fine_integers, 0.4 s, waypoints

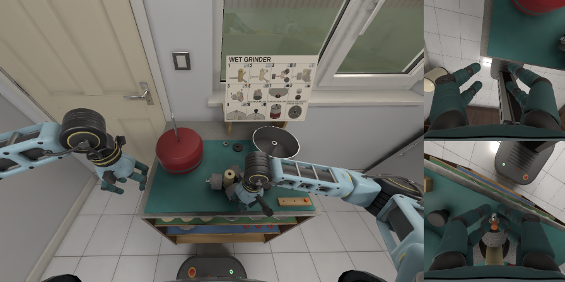R 323 -124 910, -2 -2 -100, -44 90 0, 9, tips 19 -13 131, 19 12 131, -19 13 131, -19 -13 131. L 337 243 1037, 0 0 -100, 18 -98 0, 44, tips 19 30 131, 19 -30 131, -19 -31 131, -19 30 131. Base. Camera 133 0 1444, 68 -1 -73, -1 -100 0
32325,-12423,91029,7015,-30345,151,860,1865,-1268,13123,1857,1212,13091,-1857,1292,13098,-1857,-1302,13111,33723,24313,103658,31266,2784,-43,4419,1865,3000,13080,1857,-3040,13101,-1857,-3052,13064,-1857,3001,13067,0,0,0

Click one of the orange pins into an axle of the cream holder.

32416,-12411,90120,6995,-30274,0,916,1864,-1303,13094,1857,1245,13103,-1857,905,12946,-1857,-912,12949,33727,24307,103661,31269,2783,-41,4392,1932,3057,13092,1857,-3049,13102,-1857,-3051,13067,-1857,2988,13070,-9,-15,-4
